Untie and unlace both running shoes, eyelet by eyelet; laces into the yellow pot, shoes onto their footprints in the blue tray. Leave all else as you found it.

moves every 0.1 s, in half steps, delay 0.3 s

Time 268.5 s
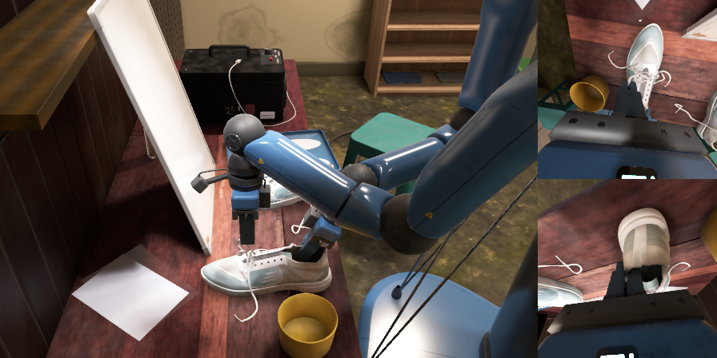C537 R519695437458591504488499401008e612633475 L487665415496599491501509600002e557628385

L487560464490496469500
L491556473490496468500
L495546479492496469500
L495538481495498479500
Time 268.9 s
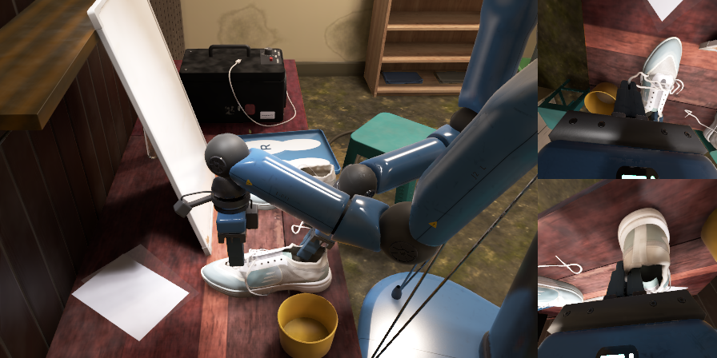C537 R519695437458591504488499401008e612633475 L483676404515598486500514599002e550626383

L496532484499500490500
L498518490
hold
hold
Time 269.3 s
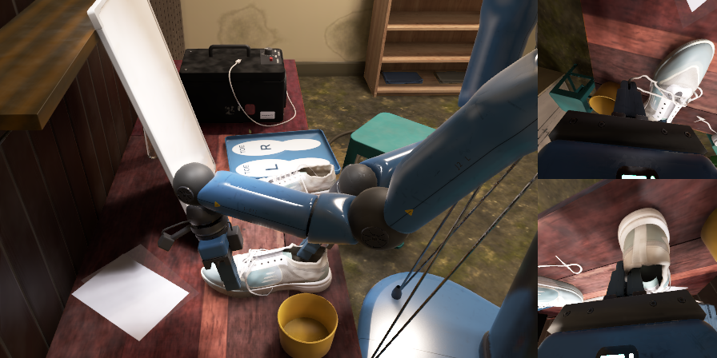C537 R519695437458590504488499401008e612633475 L482683401528595484501517599002e541621384

L500500502500500500517
hold
hold
hold
hold
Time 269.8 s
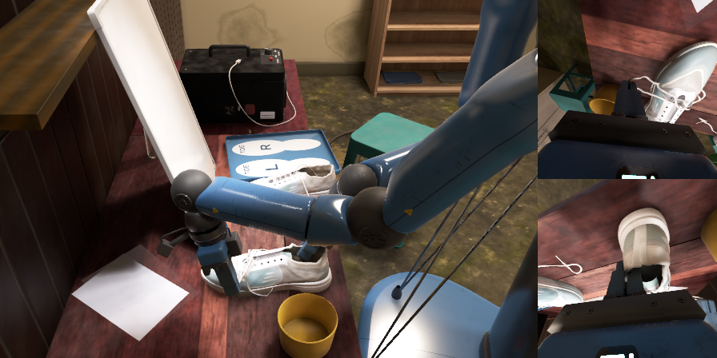C537 R519695437458590504488499401008e612633475 L482684401528595484501516599002e541621384

hold
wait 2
L500498500
L505488497499500504500
L512478497500500508500
